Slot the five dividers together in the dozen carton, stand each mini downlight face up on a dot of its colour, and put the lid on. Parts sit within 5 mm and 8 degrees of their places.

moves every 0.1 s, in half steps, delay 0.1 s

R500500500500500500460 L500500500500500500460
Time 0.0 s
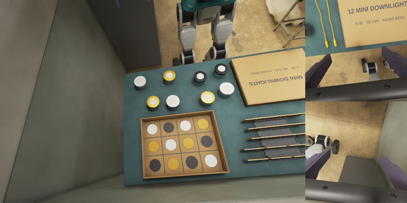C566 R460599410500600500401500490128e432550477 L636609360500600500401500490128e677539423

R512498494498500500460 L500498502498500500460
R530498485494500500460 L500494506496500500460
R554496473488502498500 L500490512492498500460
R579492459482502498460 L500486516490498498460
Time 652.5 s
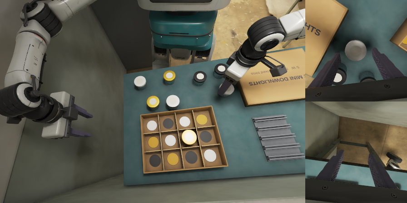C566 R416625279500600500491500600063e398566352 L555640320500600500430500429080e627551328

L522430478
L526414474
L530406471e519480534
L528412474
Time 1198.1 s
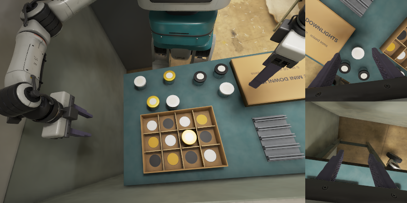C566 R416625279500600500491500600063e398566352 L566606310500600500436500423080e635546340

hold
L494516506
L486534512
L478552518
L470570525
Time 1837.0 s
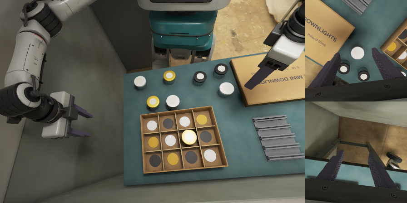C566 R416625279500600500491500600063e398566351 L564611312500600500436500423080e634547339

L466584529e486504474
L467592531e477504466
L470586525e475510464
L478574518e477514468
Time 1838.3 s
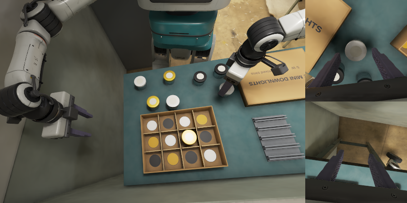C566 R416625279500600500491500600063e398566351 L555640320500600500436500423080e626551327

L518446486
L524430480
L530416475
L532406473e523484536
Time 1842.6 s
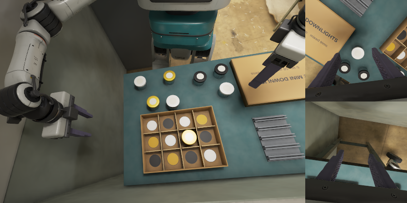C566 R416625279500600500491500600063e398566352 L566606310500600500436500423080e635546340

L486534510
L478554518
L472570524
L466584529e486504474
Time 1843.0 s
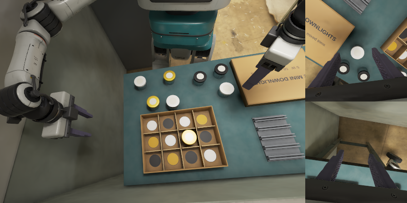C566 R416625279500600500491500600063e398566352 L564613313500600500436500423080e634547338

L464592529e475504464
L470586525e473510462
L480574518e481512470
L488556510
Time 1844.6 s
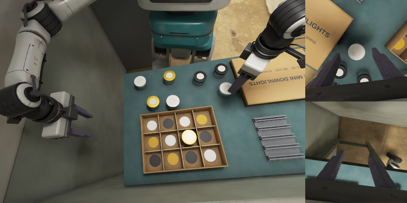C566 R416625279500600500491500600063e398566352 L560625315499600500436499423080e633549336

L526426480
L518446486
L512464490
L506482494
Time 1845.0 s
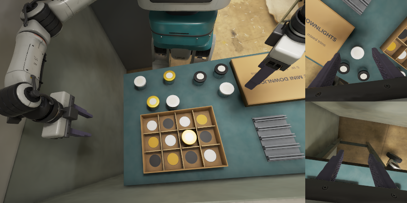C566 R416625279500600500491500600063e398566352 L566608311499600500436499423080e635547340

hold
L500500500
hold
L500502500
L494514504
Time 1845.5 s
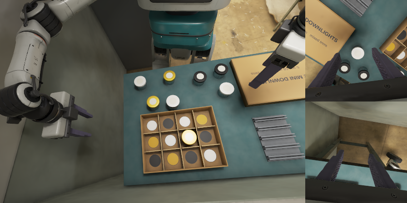C566 R416625279500600500491500600063e398566352 L566606310500600500436500423080e635546341

L486532512
L478554518
L470572525e486498480
L466584529
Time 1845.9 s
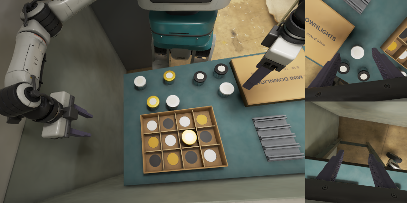C566 R416625279500600500491500600063e398566351 L564613312500600500436500423080e634547339

L464590529500500500500
L470586525
L478574518
L488556510
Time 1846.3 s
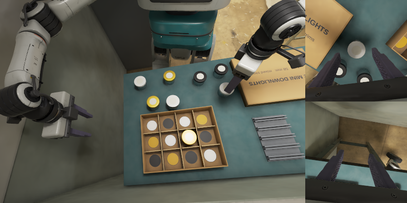C566 R416625279500600500491500600063e398566352 L557632318501600500436501423080e628548331

L496538506
L498520502
hold
hold
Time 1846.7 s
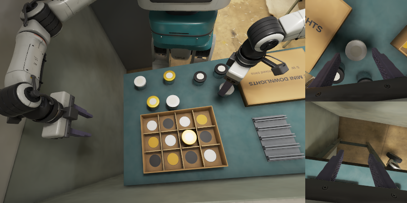C566 R416625279500600500491500600063e398566351 L555641320500600500436500423080e626551327

hold
hold
L506484496e506490510
L512466490e512486520
L518446484e523488530
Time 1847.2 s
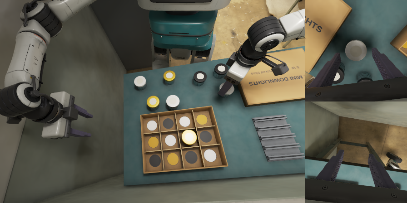C566 R416625279500600500491500600063e398566352 L555639320500600500436500423080e627550328

L524430480e527490536
L528414478e525486538
L532406473
L530412475
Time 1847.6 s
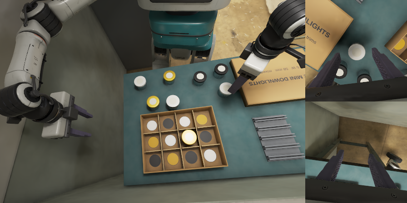C566 R416625279500600500491500600063e398566352 L560624315500600500436500423080e632548336

L526426480
L518446486
L512464490
L506482494
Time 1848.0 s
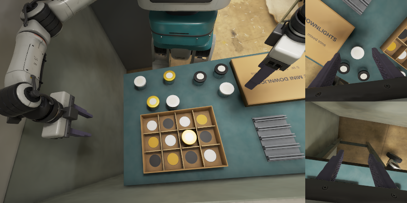C566 R416625279500600500491500600063e398566352 L566608311500600500436500423080e635546340

hold
hold
hold
hold
L494516506
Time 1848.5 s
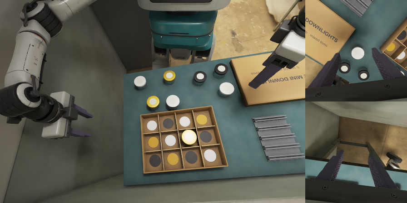C566 R416625279500600500491500600063e398566352 L566606310500600500436500423080e635546340

L486532512
L478552516e492498488
L472570522
L466586529
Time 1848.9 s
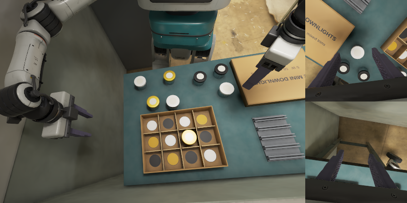C566 R416625279500600500491500600063e398566351 L563612313500600500436500423080e634546339

L465592531
L470586525
L480574516e475512468
L488556510
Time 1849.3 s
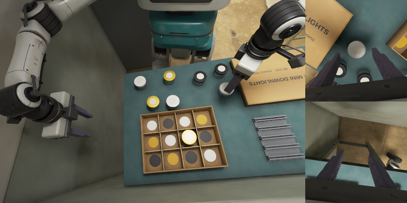C566 R416625279500600500491500600063e398566351 L557632318501600500436501423080e628548331

L494538506
L498520502
hold
hold
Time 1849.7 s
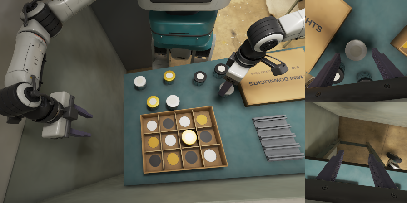C566 R416625279500600500491500600063e398566351 L555641320500600500436500423080e626550327

hold
L506484494
L512466490
L518446486
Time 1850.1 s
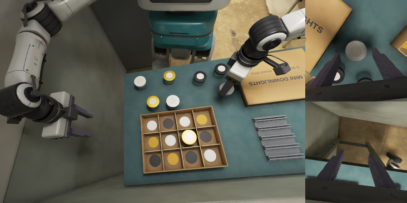C566 R416625279500600500491500600063e398566352 L556639319500600500436500423080e627550328

L524430482
L528414476
L530406473
L530412475
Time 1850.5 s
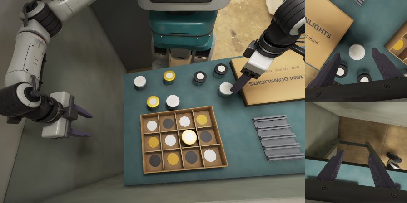C566 R416625279500600500491500600063e398566352 L561622315500600500436500423080e632549335

L526426478
L518444484
L512462490
L506482496
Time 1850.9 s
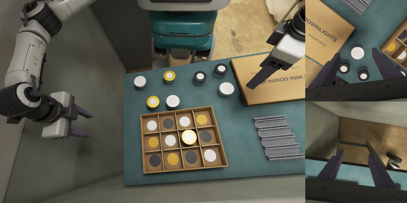C566 R416625279500600500491500600063e398566352 L566607311500600500436500423080e635547340

L502496498
hold
hold
L494516504
L486532510e496498494
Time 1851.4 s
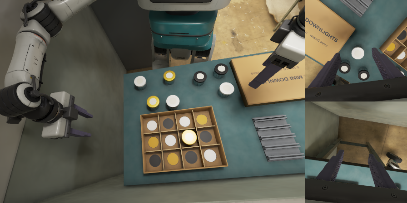C566 R416625279500600500491500600063e398566352 L566606310500600500436500423080e635547340

L478552518e490498488
L470570525e488504480
L466586529e479508470
L464592529e475510462
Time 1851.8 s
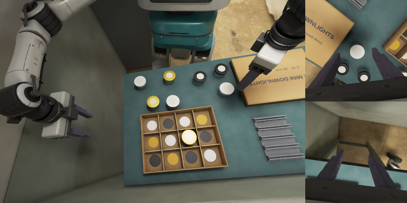C566 R416625279500600500491500600063e398566352 L561619315501600500436500423080e633547337

L470586525e475512464
L480574518
L488556510
L494538506
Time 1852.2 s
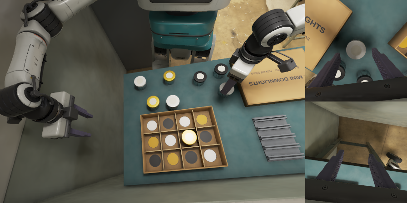C566 R416625279500600500491500600063e398566351 L555637319501600500436501423080e627549329

L498520502
hold
hold
hold
hold
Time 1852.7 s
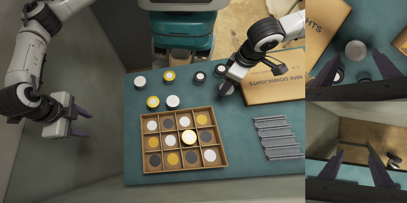C566 R416625279500600500491500600063e398566351 L555641320500600500436500423080e626551327

L504484496
L510466490
L518446484
L524430480
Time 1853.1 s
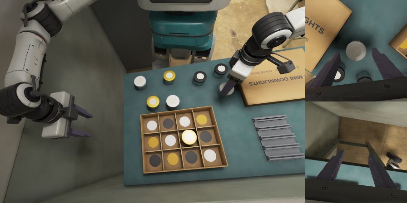C566 R416625279500600500491500600063e398566351 L556636318500600500436500423080e628551329

L530416477e525484538
L532406473e521480536
L530412475
L526426480
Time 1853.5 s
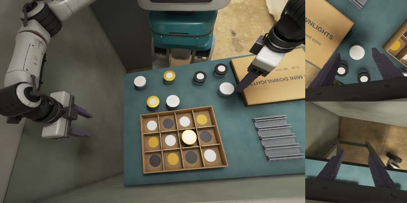C566 R416625279500600500491500600063e398566351 L563617313499600500436499423080e634548337

L518444484
L512464490
L506484496
L502494498
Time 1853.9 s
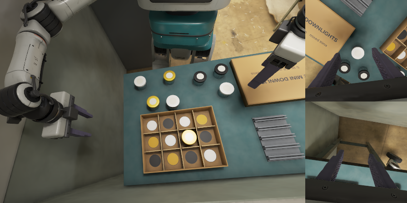C566 R416625279500600500491500600063e398566352 L566606310500600500436500423080e635546340

hold
hold
L494516504
L486534510
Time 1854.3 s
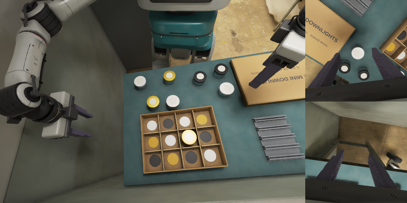C566 R416625279500600500491500600063e398566352 L566606310500600500436500423080e635546340

L478554518
L470570525e488502480
L466586529e482502472
L464592529e475506464
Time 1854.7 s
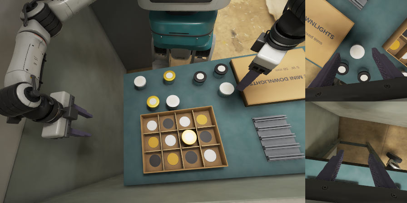C566 R416625279500600500491500600063e398566352 L561619315501600500436500423080e633547337

L470586525e475512464
L480574518e477518468
L488556510e486514478
L494538506
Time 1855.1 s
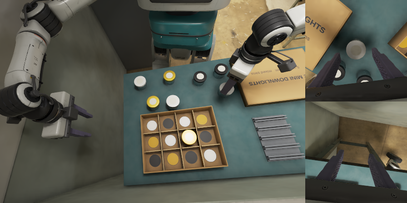C566 R416625279500600500491500600063e398566351 L555637319501600500436501423080e627549329

L498520502
hold
hold
hold
L504484496
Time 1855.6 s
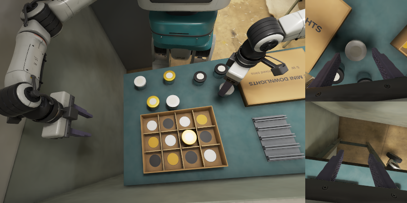C566 R416625279500600500491500600063e398566351 L555641320500600500436500423080e626551327

L510466490
L518446484
L526430482
L530414475
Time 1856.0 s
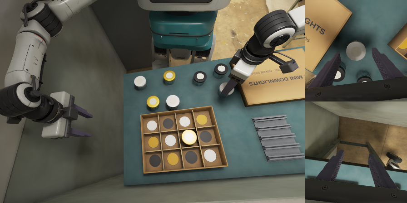C566 R416625279500600500491500600063e398566351 L557634318500600500436500423080e629550331

L532406473e519484534
L528412476e512482526
L524426480e508486518
L520446484
